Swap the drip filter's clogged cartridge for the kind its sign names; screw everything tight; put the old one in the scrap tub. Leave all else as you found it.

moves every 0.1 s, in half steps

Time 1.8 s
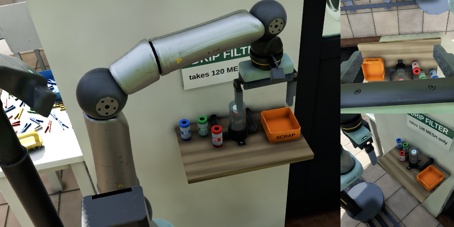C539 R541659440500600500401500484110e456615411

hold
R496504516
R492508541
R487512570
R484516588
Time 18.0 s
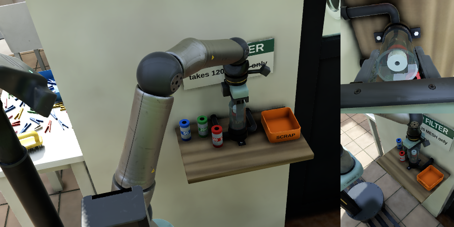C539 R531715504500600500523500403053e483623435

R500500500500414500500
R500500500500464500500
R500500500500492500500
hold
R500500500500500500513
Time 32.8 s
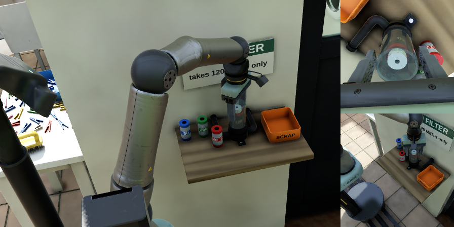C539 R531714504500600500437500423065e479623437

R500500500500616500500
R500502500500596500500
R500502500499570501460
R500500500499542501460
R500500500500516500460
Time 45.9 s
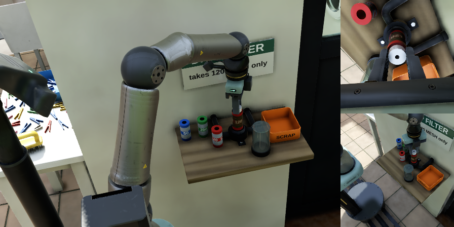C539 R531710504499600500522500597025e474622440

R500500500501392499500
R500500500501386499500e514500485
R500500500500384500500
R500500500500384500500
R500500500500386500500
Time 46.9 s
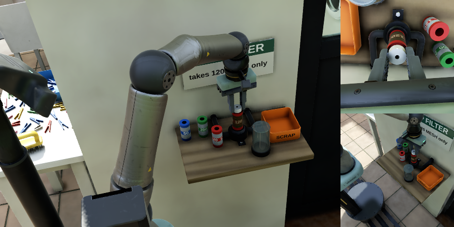C539 R531710504500600500407500462025e479622436

R500500500501386501500
R500500500501384501500
R500498500500384500500e515502487
R500498500500384500500
R500498500500386500500
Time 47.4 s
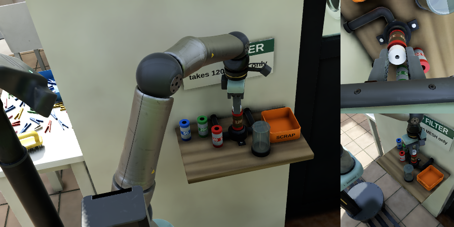C539 R531710504500600500481500402025e483623433

R500498500500386500500
R500500500500420500500
R500500500501468501500
hold
hold
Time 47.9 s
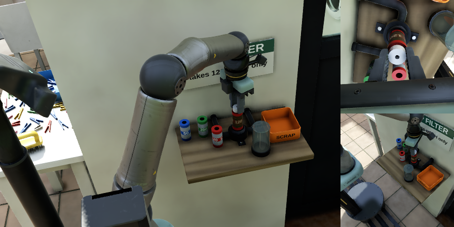C539 R531710504500600500548500412025e484623432

R500500500500500500511
hold
R499500501501502501500
R500500500501534501500
R499500499500578500500
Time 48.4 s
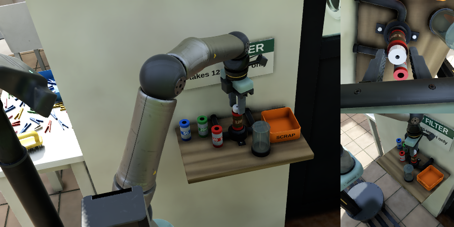C539 R531710504500600500539500408036e484623432

R499500499500602500500
R500500500500608500500
R501500501500608500500
R499498501500608500500
R500498500500610500500
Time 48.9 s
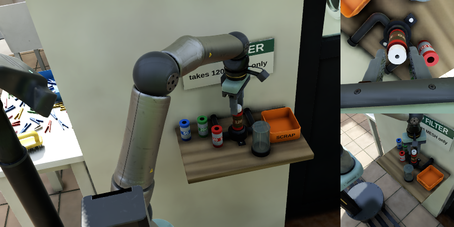C539 R531710504500600500442500418036e480622434

R500500500500610500500
R500502500499608501500e497500506
R500500500499608501500
R501500499500610500500
R499500501500608500500
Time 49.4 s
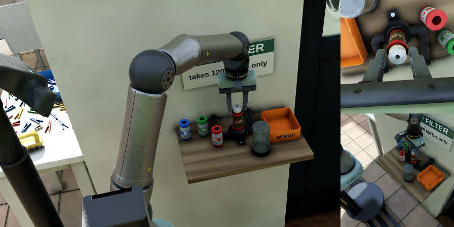C539 R531710504500600500400500510036e478622436

R500500500500608500500
R500500500499608501500
R500500500499610501500
R501500501500610500500
R500500500500610500500
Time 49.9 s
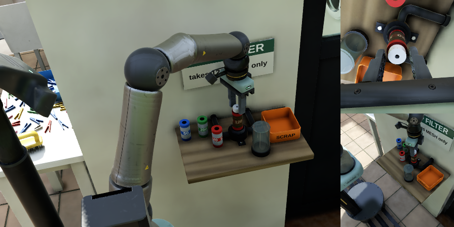C539 R531710504500600500459500591036e475622439

R499500499500608500500
R500502500500592500500
R500500500500568500463
R500500500500540500500
R500500500500516500500
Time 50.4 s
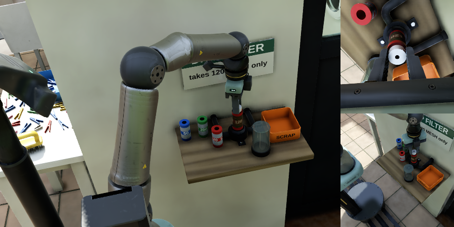C539 R531710504500600501532500595026e473622440

hold
R500500500500498500500
R500500500500464500500e510500493
R500500500500416500500
R500500500500392500500
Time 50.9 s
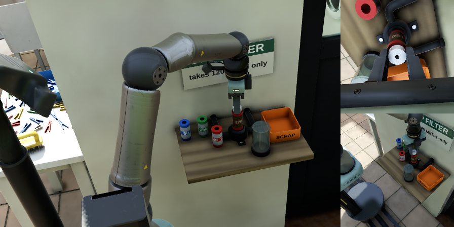C539 R531710504500600500503500600025e475622439

R500500500500386500500
R500500500500384500500
R500500500500384500500
R500500500500384500500
R500500500501386499500
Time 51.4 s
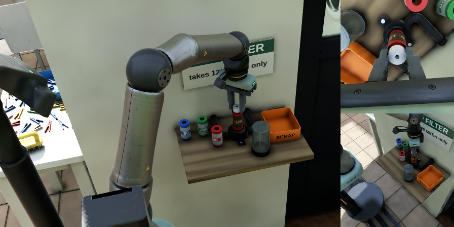C539 R531710504500600500412500547025e477622437

R500500500501386499500
R500500500500384500500
R500500500500384500500
R500500500500386500500e515502487
R499500501500386500500
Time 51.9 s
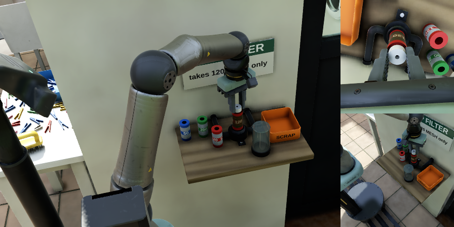C539 R531710504500600500418500443025e480622435

R499500501501384501500
R499500501500384500500
R499500501501384499500
R500500500501384501500
R500500500501388501500
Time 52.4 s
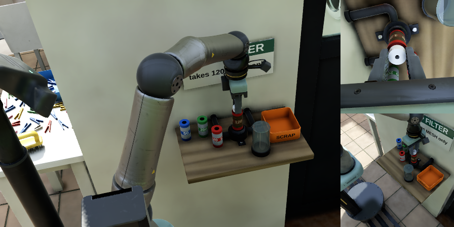C539 R531710504500600500515500401025e483623433

R500500500501420501500
R499500499500466500500
hold
hold
R499500499501502501511
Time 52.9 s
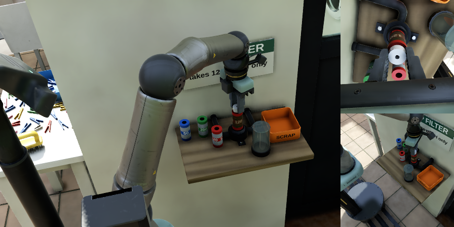C539 R531710504500600500549500413025e484623432

hold
hold
hold
R501500501500514500500
R501500501500556500500
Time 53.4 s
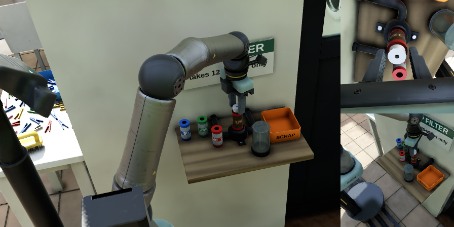C539 R531710504500600500545501411036e484623432

R500500500500592500500
R497500500500606500500
R500500500499608501500
R500500500499610501500
R500500500499610499500e493498505
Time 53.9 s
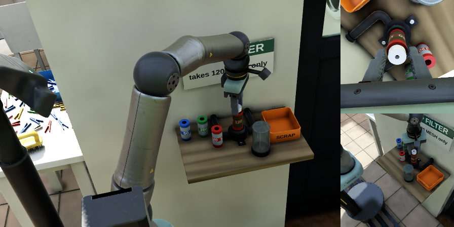C539 R531710504499600500451500413036e481622434

R500498500499608499500
R501500499500608500500
R499500501500610500500
R500500500500610500500
R501500501500608500500
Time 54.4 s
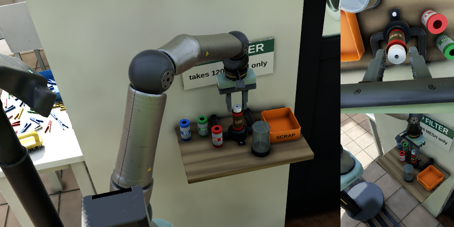C539 R531710504500600500400500500036e478622436

R500500500500608500500
R500500500500610500500
R500500500500610500500
R500500500500608500500
R500500500500608500500
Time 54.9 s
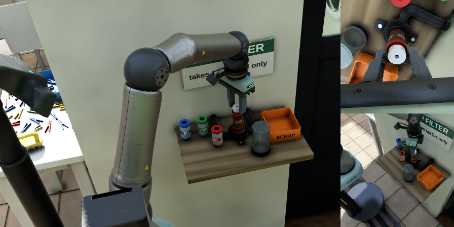C539 R531710504500600500449500586036e475622439

R500500500501608501500
R500502500501602501500
R500500500499582501500e499500501
R500500500499556501463
R500500500500528500500
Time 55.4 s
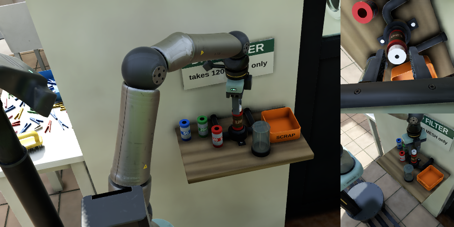C539 R531710504499600500530500595035e474622440

hold
hold
R499500501500484500500
R499500501500440500500
R499500501500400500500
